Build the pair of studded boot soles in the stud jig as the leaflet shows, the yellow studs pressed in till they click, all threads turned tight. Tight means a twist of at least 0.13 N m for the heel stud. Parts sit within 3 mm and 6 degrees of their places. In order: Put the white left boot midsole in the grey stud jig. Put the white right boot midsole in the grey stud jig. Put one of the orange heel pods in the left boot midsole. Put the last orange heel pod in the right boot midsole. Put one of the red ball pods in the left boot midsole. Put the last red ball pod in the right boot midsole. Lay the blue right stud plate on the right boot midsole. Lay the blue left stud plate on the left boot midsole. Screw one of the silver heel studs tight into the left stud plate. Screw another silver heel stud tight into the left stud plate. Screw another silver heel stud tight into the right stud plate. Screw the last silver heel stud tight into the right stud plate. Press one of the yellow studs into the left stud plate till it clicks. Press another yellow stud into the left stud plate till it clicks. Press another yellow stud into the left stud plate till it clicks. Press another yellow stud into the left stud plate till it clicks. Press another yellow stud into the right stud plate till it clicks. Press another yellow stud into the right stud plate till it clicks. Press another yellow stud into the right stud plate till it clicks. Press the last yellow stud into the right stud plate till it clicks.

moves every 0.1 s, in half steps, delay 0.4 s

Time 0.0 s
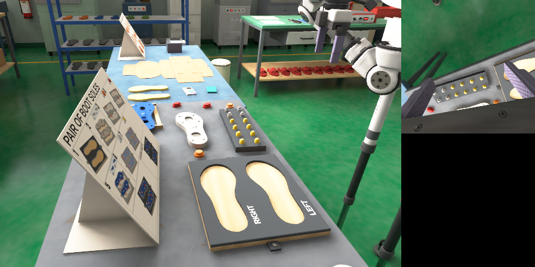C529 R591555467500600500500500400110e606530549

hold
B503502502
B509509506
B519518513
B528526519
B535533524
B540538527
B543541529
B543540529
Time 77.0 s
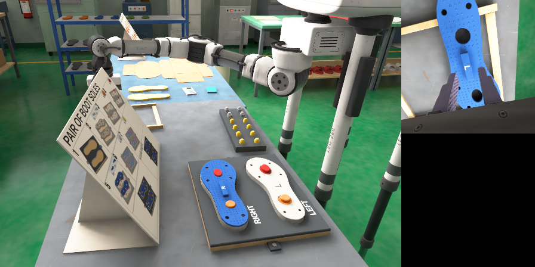C529 R417618501500600500403500475032e498568538

R500508500
hold
R500500500500500500468
hold
hold
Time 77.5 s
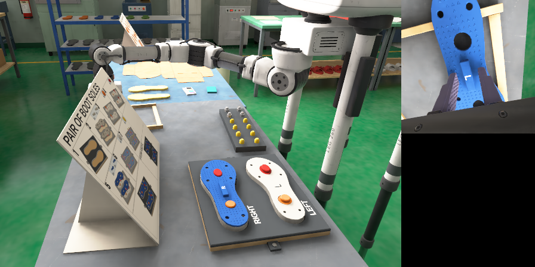C529 R417624501500600500403500475032e498571539

hold
hold
hold
hold
hold
R500476500
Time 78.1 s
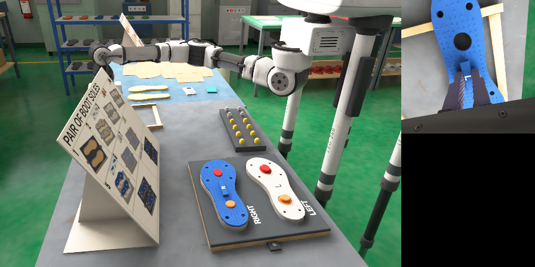C529 R417624501500600500403500476013e498571539

R503448501500498500500
R516418501500490500500
R536408505500478500500
R568424512500456500500
R596450516500438500500e563470567
R613474508500436500500e574470571
R616484493499444498500e572480563
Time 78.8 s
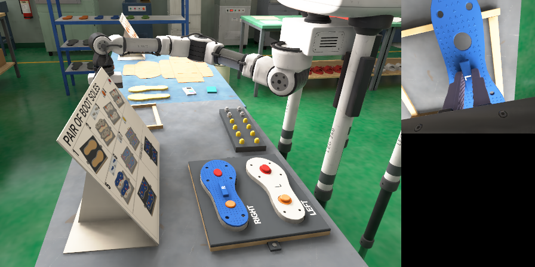C529 R420610501500600500405500468013e500564540

R614492470498460496500e555490545
R608494453499478498500
R602498435501494497500
R598500426501502497500
R593502420499510498500
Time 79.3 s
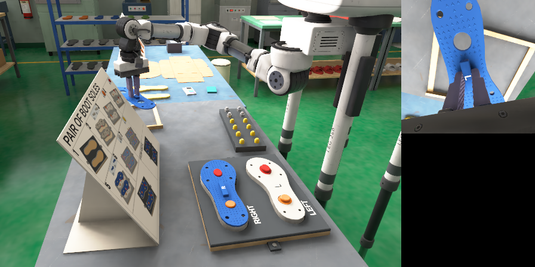C529 R447602501499600500430499428013e517558556

R588502416497514499500
R585502413499520498500
R583504409499522498500
R582504407500524500500
R582504407498524501500e460484457
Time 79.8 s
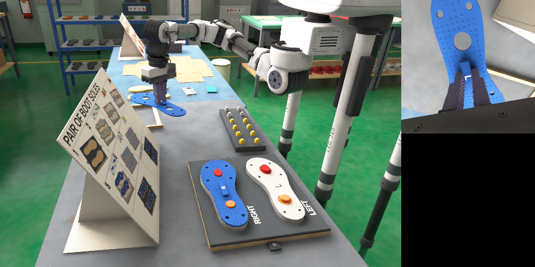C529 R474602480500600500428500431013e520555557

R582504407498524501500e453484449
R582504407497524499500e453476438
R582504407499522498500e448474428
R582504407499522498500e436496418
R583504409500522500500e433504406
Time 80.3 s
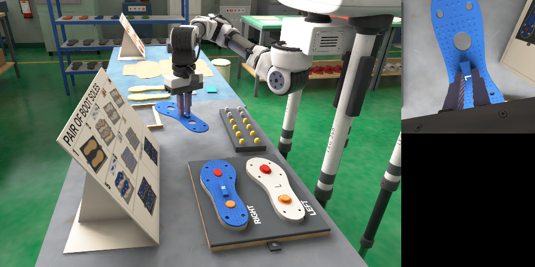C529 R493603460499600500416500445013e511549548

R584504411498522501500e442494397
R586504412498518501500e445500389
R587504414497516499500e453500378
R585506415499516498500e455512369
R585504415499514498500e470500364
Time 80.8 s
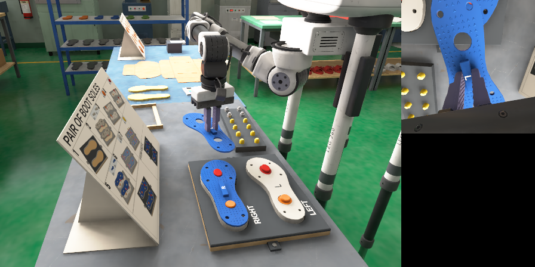C529 R516604435499600501407500464013e497545526

R585504415500512500500e479506359
R585506413498512501500e492508358
R579516415498510501500e503506363
R572524423497508499500
R550536447500506500500
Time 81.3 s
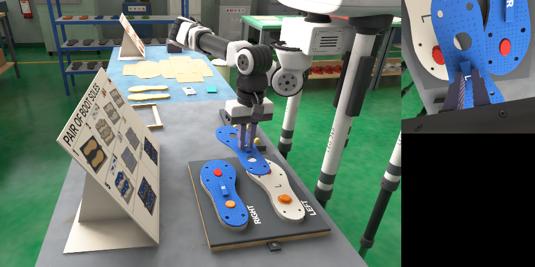C529 R536605416500600501403500475013e488546492

R526542472
R506532490
hold
hold
hold
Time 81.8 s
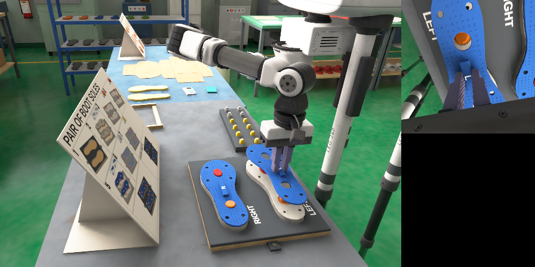C529 R551612400500600501402500482013e490547466

R498514501
R499528503500502500500
R499532503
R500524500
R500514500
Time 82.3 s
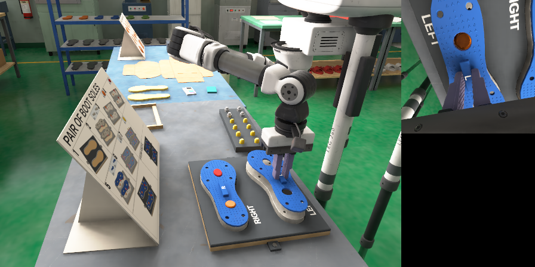C529 R551615400500600500402500482013e490548465

hold
hold
R500506500500500500513
hold
hold
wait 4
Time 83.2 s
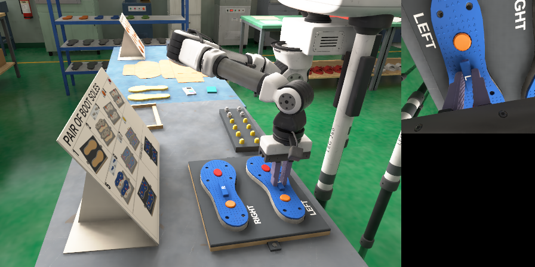C529 R551619400500600500402500482013e489550465

hold
R500484500
R500466500
R500450500
R501444502
R500448500
